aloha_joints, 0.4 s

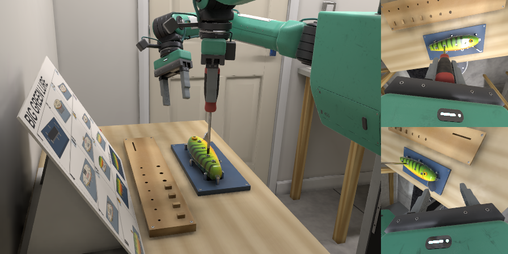R joints 102 66 -97 116 -64 68 -164, 514 -240 112, 0 50 -86, 50 -75 -44, 70. L joints 123 17 -105 105 119 -78 61, 489 -15 181, 0 0 -100, -34 -94 0, 29. Torso joints 569. Base. Camera 747 725 387, -26 -90 -34, -96 27 3
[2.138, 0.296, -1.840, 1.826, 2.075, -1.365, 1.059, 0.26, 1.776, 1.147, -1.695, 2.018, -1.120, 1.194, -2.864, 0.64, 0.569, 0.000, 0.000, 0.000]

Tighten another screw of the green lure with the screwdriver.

[2.264, 0.249, -1.986, 1.820, 2.196, -1.249, 1.936, 0.17, 1.776, 1.147, -1.695, 2.018, -1.119, 1.195, -2.864, 0.64, 0.569, 0.000, 0.000, 0.000]
